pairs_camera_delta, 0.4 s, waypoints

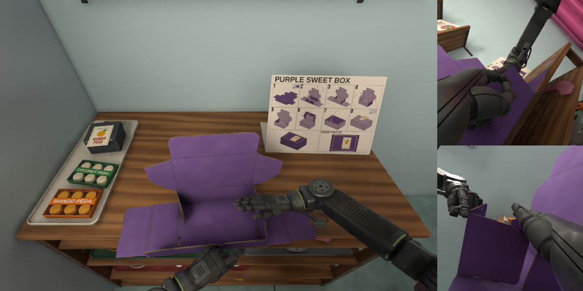R 112 228 606, -58 75 31, -81 -51 -28, 25, tips 47 87 63, 22 121 82, 3 129 85, -15 122 82, -34 103 72. L 26 307 544, 53 22 82, -59 79 17, 0, tips 28 -66 79, 24 -93 102, 5 -34 54, -8 -31 50, -18 -32 46. Base. Camera 1472, 0 -70 -72

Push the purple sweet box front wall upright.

R: position x=+0 y=+2 z=+17 rotation rx=+10.7 ry=-0.6 rz=+0.5 grip=-1 index index_x=+0 index_y=+0 index_z=+0 middle middle_x=+0 middle_y=+0 middle_z=+0 ring ring_x=+0 ring_y=-1 ring_z=+0 little little_x=-3 little_y=+0 little_z=-3 | L: position x=+1 y=-1 z=+2 rotation rx=-0.1 ry=+0.0 rz=+0.1 thumb thumb_x=+0 thumb_y=+0 thumb_z=+0 index index_x=+0 index_y=+0 index_z=+0 middle middle_x=+0 middle_y=+1 middle_z=+1 ring ring_x=+0 ring_y=+0 ring_z=+0 little little_x=+0 little_y=+0 little_z=+0 | base forward=+0 left=+0 turn_left=+0.0
